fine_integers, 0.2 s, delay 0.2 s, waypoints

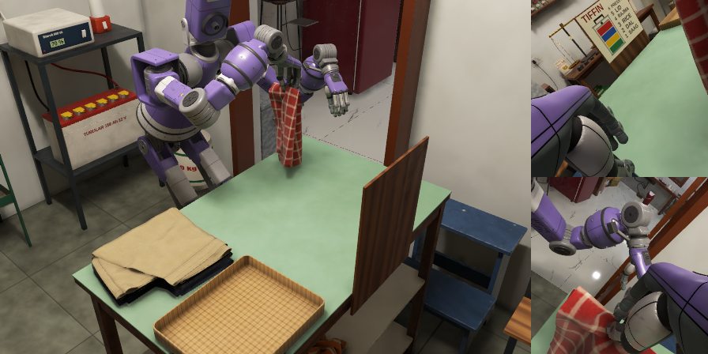R 435 47 1099, 0 0 -100, 0 100 0, 0, tips 20 43 122, 20 58 126, 4 53 124, -12 49 122. L 490 260 952, 15 -9 -98, -85 49 -18, 20, tips 15 -29 124, 21 -64 126, 4 -64 126, -12 -65 122. Base. Camera 1422 -1183 1766, -56 63 -54, 76 65 -2
43525,4652,109905,23,31412,-52,0,2036,4337,12188,2035,5767,12594,363,5262,12372,-1217,4915,12196,48965,25983,95196,-15195,26377,-2353,2031,1478,-2894,12410,2085,-6431,12558,418,-6420,12570,-1231,-6503,12186,0,0,0

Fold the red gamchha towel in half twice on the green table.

43501,1094,108058,3,31422,-45,0,1915,6878,10859,1972,3485,11569,463,4643,12045,-1217,4906,12195,48970,25951,95212,-15195,26375,-2349,2049,1490,-2888,12442,2095,-6497,12539,417,-6419,12573,-1229,-6513,12188,-5,1,0
